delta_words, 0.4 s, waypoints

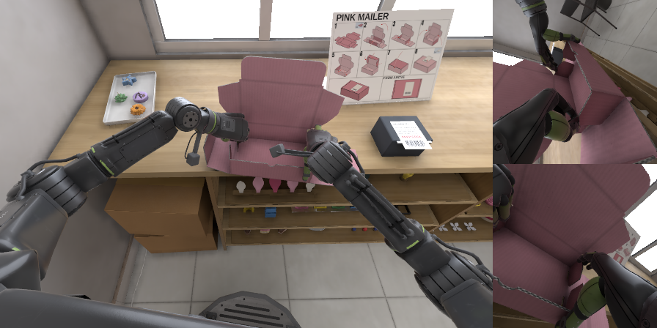R 176 513 417, 5 97 23, 21 -24 95, 96, tips 15 -20 119, 21 113 120, 4 116 118, -13 112 119, -28 108 100. L -26 525 490, 7 87 49, -100 6 5, 0, tips 10 -40 123, 17 -51 125, 6 -45 63, -10 -43 56, -22 -42 51. Base. Head 8 53. Camera 1370, 0 80 60, 100 0 0

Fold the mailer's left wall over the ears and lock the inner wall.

R right 1 down 13 away 2 tipnear 2t500505501i500498501m501499502r500499501l500500500 L left 1 up 1 tipaway 0t500503500i500498500m500500500r500500500l501500499 B500500500 E500499
